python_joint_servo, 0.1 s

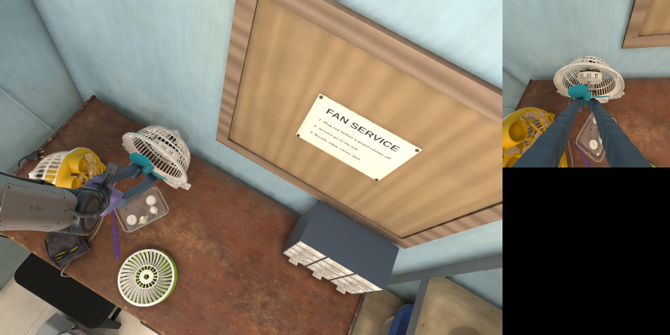R joints -1 46 119 -21 -19 -152, 848 56 882, 53 12 -84, -5 -98 -17, 19. Torso joints 248. Camera 586 -291 1886, 43 6 -90, 48 -86 16
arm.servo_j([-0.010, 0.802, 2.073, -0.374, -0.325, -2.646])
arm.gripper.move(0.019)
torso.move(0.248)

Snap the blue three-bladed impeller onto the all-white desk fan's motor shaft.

arm.servo_j([-0.008, 0.808, 2.055, -0.389, -0.314, -2.630])
arm.gripper.move(0.000)
